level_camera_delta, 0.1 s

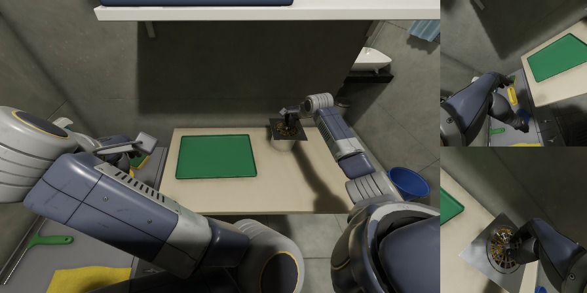R 319 536 605, 10 99 4, -10 -3 99, 5, tips 15 33 125, 16 62 126, 7 45 62, -10 43 56, -22 42 51. L -198 331 215, 0 100 0, 22 0 -98, 96, tips 15 12 123, 21 -106 124, 4 -106 125, -13 -107 122, -28 -104 102. Base. Camera 658, 0 75 67, 100 0 0

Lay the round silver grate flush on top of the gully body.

R502480499500500500506t500493500i500505500m500500501r500500501l500500500 L500500500500500500500 B500500500
